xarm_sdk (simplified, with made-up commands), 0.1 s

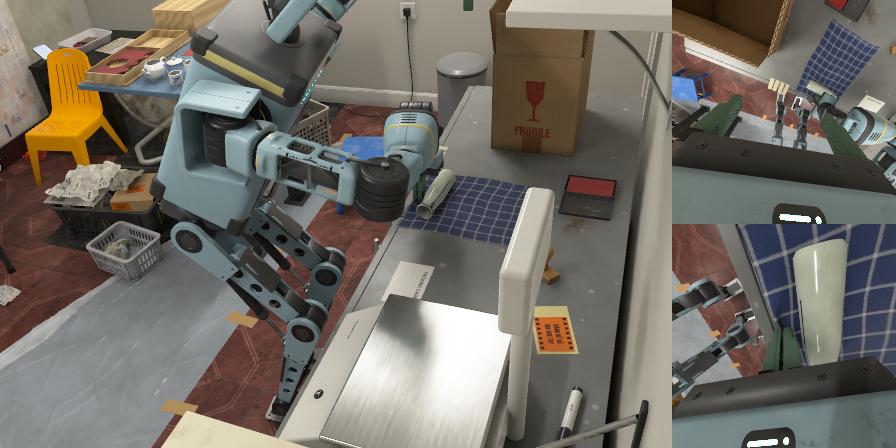R 406 -15 14, -1 1 -100, 98 -19 -2, 2. L 511 181 420, 0 0 -100, 0 -100 0, 110. Base. Camera 636 -1317 921, -26 76 -59, 96 24 -12
right.set_servo_cartesian([406.0, -15.0, 13.9, -179.1, -0.2, 79.1])
right.set_gripper_position(16)
left.set_servo_cartesian([510.7, 180.8, 419.5, -180.0, -0.1, 0.0])
left.set_gripper_position(850)
base.move(0.0, 0.0, 0.0)

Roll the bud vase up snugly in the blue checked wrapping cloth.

right.set_servo_cartesian([409.2, -15.9, 30.5, -179.8, -0.2, 78.7])
right.set_gripper_position(0)
left.set_servo_cartesian([510.9, 180.8, 419.5, -180.0, -0.1, 0.0])
base.move(0.0, 0.1, 0.0)
